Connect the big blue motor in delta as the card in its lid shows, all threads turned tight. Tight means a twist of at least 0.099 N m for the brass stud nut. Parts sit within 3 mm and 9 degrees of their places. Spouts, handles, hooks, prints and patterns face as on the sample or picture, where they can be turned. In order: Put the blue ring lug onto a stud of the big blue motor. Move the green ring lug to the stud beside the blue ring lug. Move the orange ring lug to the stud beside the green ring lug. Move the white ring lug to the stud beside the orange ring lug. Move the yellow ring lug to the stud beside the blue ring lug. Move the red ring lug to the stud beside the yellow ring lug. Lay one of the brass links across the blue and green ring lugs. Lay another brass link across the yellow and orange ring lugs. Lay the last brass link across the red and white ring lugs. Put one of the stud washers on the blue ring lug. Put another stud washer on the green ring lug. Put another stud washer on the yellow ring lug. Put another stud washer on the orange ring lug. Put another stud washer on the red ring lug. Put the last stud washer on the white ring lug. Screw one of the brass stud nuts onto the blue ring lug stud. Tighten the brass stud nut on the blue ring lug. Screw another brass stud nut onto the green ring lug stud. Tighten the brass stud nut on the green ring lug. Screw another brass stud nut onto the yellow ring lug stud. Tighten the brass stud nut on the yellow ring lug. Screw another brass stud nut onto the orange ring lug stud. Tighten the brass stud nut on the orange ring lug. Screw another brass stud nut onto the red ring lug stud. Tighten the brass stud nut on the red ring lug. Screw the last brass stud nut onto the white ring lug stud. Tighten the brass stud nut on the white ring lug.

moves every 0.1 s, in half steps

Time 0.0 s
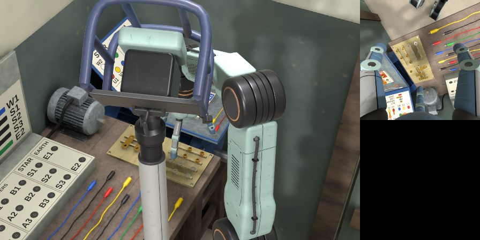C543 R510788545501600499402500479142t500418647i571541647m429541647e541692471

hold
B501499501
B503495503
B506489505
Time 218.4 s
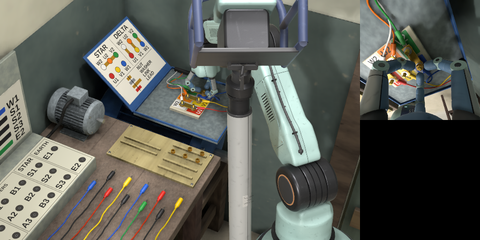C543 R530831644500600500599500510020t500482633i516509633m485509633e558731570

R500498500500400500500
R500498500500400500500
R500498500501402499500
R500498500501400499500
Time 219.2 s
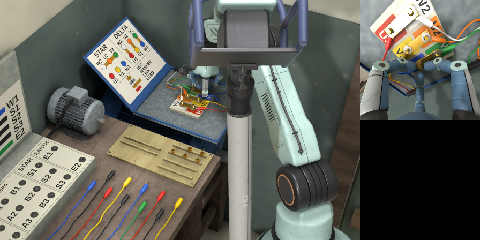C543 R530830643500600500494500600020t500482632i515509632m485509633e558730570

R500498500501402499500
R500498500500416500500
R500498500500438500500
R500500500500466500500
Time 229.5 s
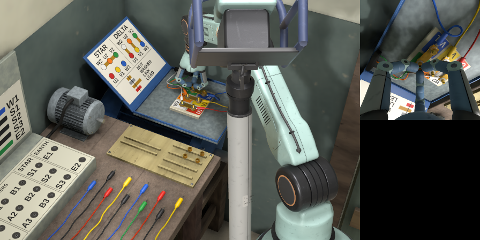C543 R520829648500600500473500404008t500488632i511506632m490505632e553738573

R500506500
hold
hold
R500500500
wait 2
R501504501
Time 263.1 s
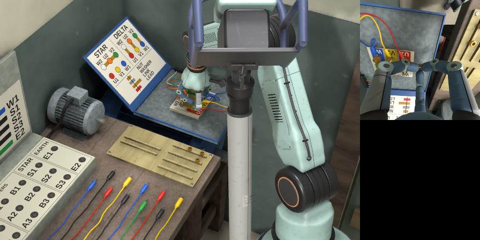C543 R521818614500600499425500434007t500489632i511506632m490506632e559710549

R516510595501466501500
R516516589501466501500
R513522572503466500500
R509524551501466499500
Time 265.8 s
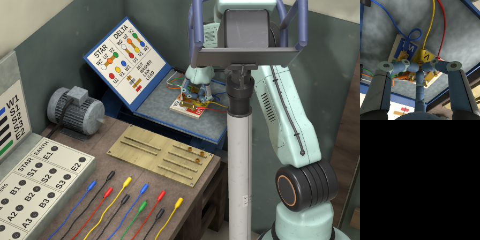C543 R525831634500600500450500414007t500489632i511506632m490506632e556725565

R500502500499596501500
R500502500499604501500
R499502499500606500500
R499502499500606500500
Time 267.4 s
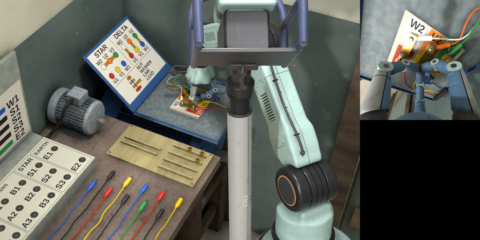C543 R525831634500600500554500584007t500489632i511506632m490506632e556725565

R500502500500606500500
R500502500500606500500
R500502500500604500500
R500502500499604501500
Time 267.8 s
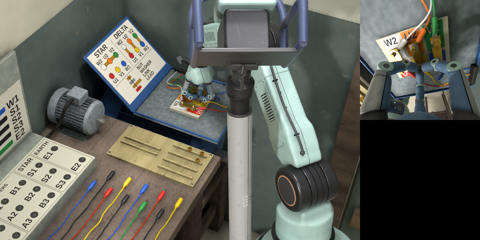C543 R525831634500600500598500519007t500489632i511506632m490506632e556725565

R500502500499606501500
R501502499500606500500t500504497i494496495m508497494
R501502499500604500500
R500502500500588500500
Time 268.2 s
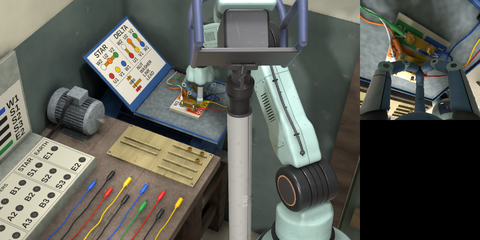C543 R525831634500600500582500443008t500488632i511505632m490506632e556725565

R500502500500566500500
R500502500500538500500
hold
hold
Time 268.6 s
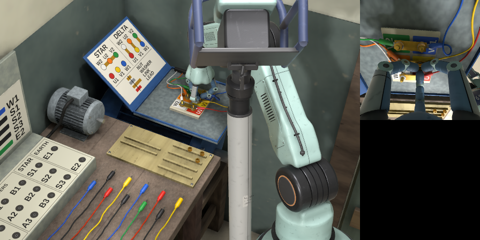C543 R525831634500600500560500420008t500488632i511505632m490506632e556725565

hold
R500502500500496500500t500502499i497498498m504498498
R500502500500488500500t500500501i499500500m501500500
R500502500500468500500t500498500i502501500m498501500
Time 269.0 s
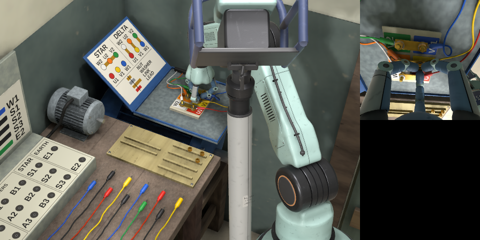C543 R525831634500600500565500424008t500488632i511506632m490506632e556725565

R500502500500444500500t500496500i503502500m497502500
R500502500500420500500t500497500
R500500500501406499500t500498500
R500498500501398499500
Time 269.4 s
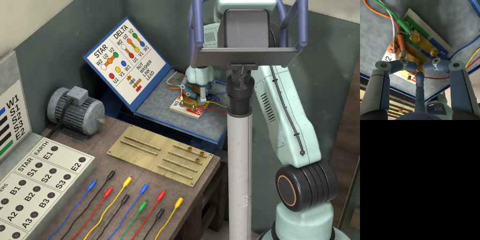C543 R525831634500600500597500477014t500485632i513507632m487507632e556725565

R500498500500396500500
R500500500500396500500
R500500500500396500500
R500500500500396500500
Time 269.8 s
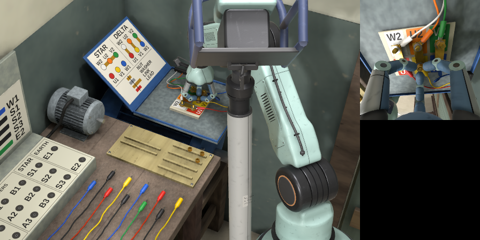C543 R525831634500600500585500553015t500485632i514507632m487507632e556725565

R500500500500398500500
R500500500501396499500i500501500
R500500500501396499500
R500500500500398500500
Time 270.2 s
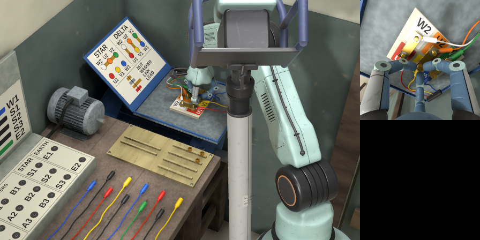C543 R525831634500600500522500598015t500485632i514508632m487507632e556725565

R500500500500398500500
R500500500500396500500
R500500500501396499500
R500500500501396499500
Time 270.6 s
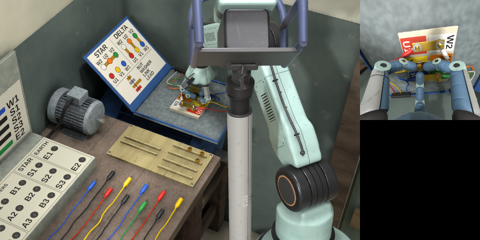C543 R525831634500600500446500584015t500484632i514508632m487507632e556725565

R500500500499398499500
R500500500499396499500
R500500500501396499500
R500500500503398500500
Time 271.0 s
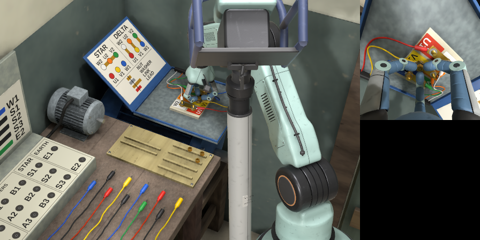C543 R525831634500600500402500521015t500484632i514508632m487507632e556725565

R500500500500398500500
R500500500499396499500
R500500500501396499500
R500500500501396499500
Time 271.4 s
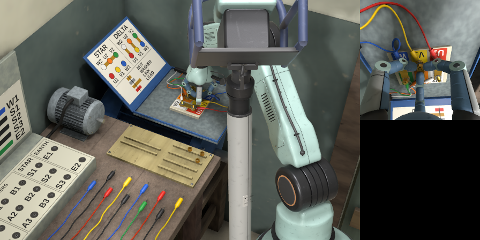C543 R525831634500600500416500446015t500484632i514508632m487507632e556725565

R500500500500398500500
R500502500500414500500
R500500500500434500500
R500500500500464500500
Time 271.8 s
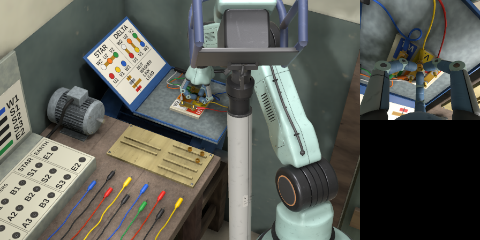C543 R525831634500600500460500408015t500484632i514508632m487507632e556725565

R500500500
hold
hold
Rt500505500i496497500m504498500
R500500500500502500500
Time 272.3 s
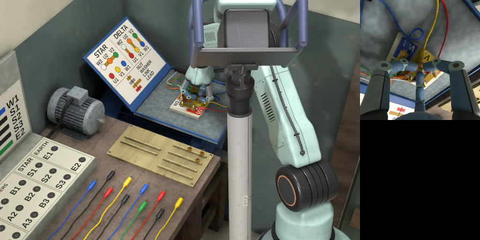C543 R525831634500600500461500408011t500487632i512507632m488507632e556725565

R500500500500506500500i496497500m504498500
R500500500500512500500t500499500i496498500m500500501
R500500500500530500500t500501499i498499499m502499499
R500502500500552500500t500503497i496498496m505497496
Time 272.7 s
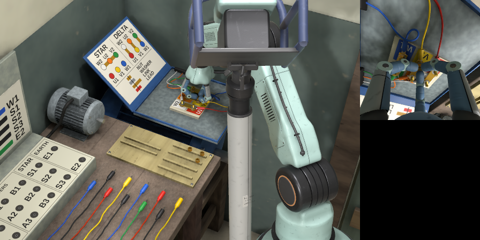C543 R525831634500600500445500416009t500487632i510505633m489507633e556725565

R500502500500578500500t500504498
R500502500500596500500i495498496
R500502500500602500500m506496495
R500500500499602501500t500504498i494497496
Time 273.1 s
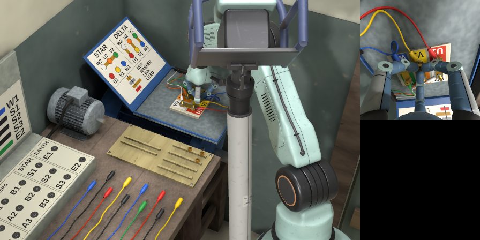C543 R525831634500600500404500473008t500488632i510506632m489506632e556725565

R500500500499604501500t500505497i494496495m507495494
R500502500499604501500
R500500500500602500500
R500500500500604500500
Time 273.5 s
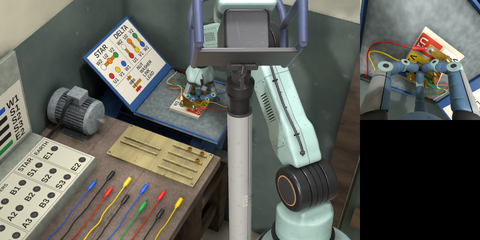C543 R525831634500600500413500549008t500488632i510506632m489506632e556725565

R500500500499602501500
R500500500499602501500
R500500500500604500500
R500500500500604500500
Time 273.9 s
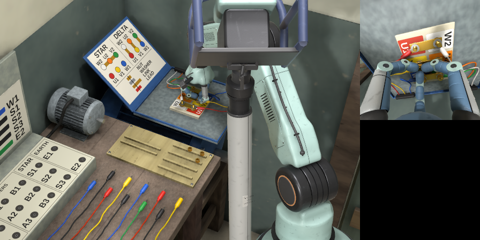C543 R525831634501600500474500596008t500488632i510506632m489506632e556725565

R500500500500604503500
R501500499500602503500
R501500499500604500500
R500500500500606500500
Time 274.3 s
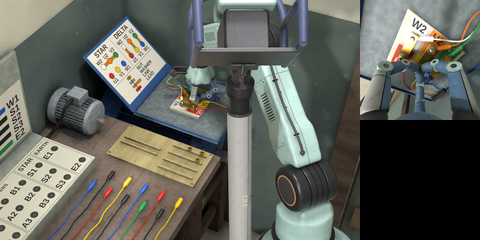C543 R525831634500600500550500586008t500488632i510506632m490506632e556725565

R500500500499602501500
R500500500499602501500
R500500500500602500500
R501500499500604500500
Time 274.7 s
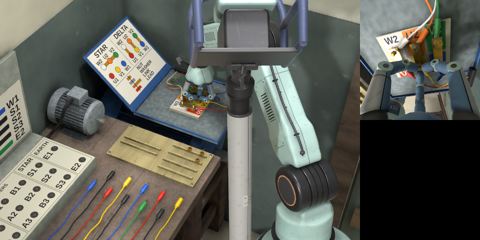C543 R525831634500600500597500526008t500488632i510506632m490506632e556725565

R501500499500604500500
R500500500500604500500
R500500500499602501500
R500500500499602501500
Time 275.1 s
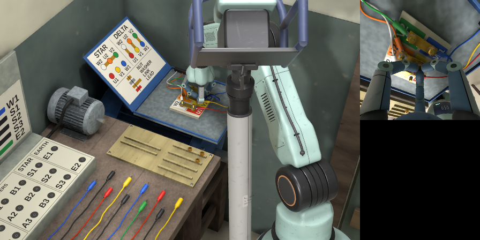C543 R525831634500600500586500449008t500488632i510506632m489506632e556725565

R500500500500586500500
R500500500500564500500
R500500500500536500500
hold
